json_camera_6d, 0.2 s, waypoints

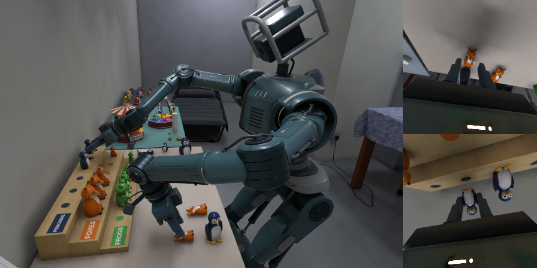R -431 50 971, -85 52 7, 16 38 -91, 32. L -62 259 702, 38 83 40, -14 -38 91, 39. Base. Camera 558, 3 -92 -38
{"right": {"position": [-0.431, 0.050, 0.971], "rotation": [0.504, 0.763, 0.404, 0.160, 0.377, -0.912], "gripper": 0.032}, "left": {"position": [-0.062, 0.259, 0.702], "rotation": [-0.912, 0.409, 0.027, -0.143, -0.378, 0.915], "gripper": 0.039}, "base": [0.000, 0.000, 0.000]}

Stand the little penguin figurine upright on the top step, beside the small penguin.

{"right": {"position": [-0.431, 0.061, 0.976], "rotation": [0.505, 0.764, 0.403, 0.160, 0.376, -0.913], "gripper": 0.025}, "left": {"position": [-0.062, 0.274, 0.708], "rotation": [-0.911, 0.411, 0.023, -0.147, -0.377, 0.914], "gripper": 0.039}, "base": [0.000, 0.000, 0.000]}
